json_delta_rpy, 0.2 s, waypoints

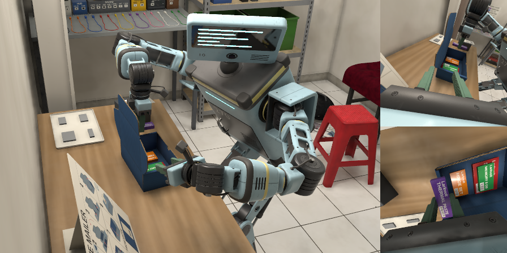R 489 -78 112, 4 -1 -100, 24 97 0, 29. L 590 241 172, -1 -94 -35, -100 1 0, 44. Base. Camera 1182 1097 917, -53 -68 -51, -80 60 3

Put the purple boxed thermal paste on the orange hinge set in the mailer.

{"right": {"position": {"x": 18.7, "y": 46.6, "z": -23.3}, "rotation": {"roll": 0.4, "pitch": 0.0, "yaw": 2.6}, "grip": 0.19}, "left": {"position": {"x": -0.2, "y": -0.1, "z": 0.2}}, "base": {"forward": -0.1, "left": 0.1, "turn_left": 0.0}}
